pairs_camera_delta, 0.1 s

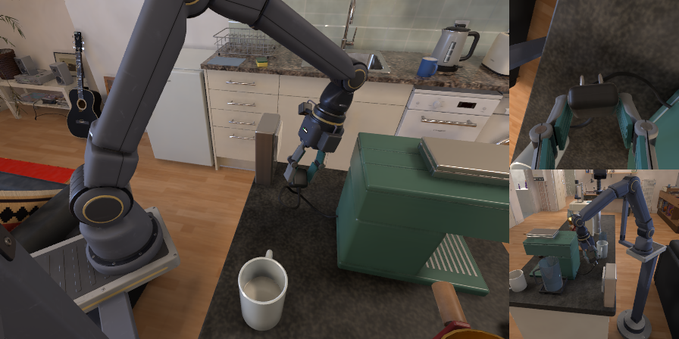R 103 12 580, -27 80 54, 92 6 38, 43. Camera 508, 0 -78 -62

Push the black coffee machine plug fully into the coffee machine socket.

position x=+2 y=-18 z=+17 rotation rx=+4.3 ry=-7.1 rz=-1.8 grip=-11
